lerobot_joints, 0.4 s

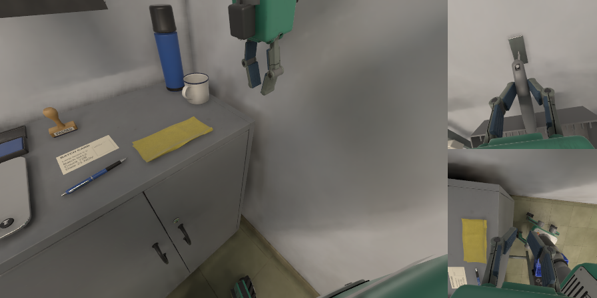R joints 167 12 32 111 -29 -69 -63, 400 -198 1084, 5 -17 -99, -97 -26 0, 22. L joints 123 7 110 49 31 84 49, 704 198 1454, 91 36 -18, 37 -93 0, 23. Torso joints 219. Base. Camera 121 -27 1226, 68 -24 -70, -33 -94 0
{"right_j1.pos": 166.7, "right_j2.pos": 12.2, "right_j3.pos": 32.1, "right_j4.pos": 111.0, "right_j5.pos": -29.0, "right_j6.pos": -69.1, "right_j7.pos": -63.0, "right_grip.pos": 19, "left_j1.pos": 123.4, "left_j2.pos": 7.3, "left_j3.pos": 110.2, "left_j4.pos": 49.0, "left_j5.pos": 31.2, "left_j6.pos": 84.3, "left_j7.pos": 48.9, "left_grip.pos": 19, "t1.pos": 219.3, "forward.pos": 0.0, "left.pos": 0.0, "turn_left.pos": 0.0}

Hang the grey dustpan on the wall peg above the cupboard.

{"right_j1.pos": 166.7, "right_j2.pos": 12.2, "right_j3.pos": 32.1, "right_j4.pos": 111.0, "right_j5.pos": -29.0, "right_j6.pos": -69.1, "right_j7.pos": -63.0, "right_grip.pos": 19, "left_j1.pos": 121.3, "left_j2.pos": 10.3, "left_j3.pos": 108.1, "left_j4.pos": 55.3, "left_j5.pos": 26.9, "left_j6.pos": 81.9, "left_j7.pos": 53.2, "left_grip.pos": 0, "t1.pos": 219.4, "forward.pos": 0.0, "left.pos": 0.0, "turn_left.pos": 0.0}
